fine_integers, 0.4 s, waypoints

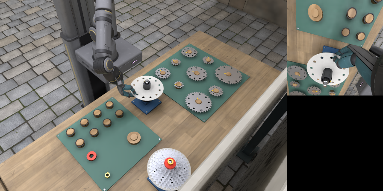R 421 -95 127, 49 78 -40, -25 -31 -92, 0, tips 16 54 94, 17 60 105, 3 61 106. Base. Camera 915 -550 892, -45 46 -77, 70 71 1
42102,-9450,12661,-19017,5968,-3312,0,1637,5402,9397,1693,5982,10497,315,6119,10553,0,0,0

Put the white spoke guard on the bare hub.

42059,-9384,12335,-18975,5947,-3394,0,1535,5938,9056,1689,4904,10225,349,5699,10455,65,78,-2
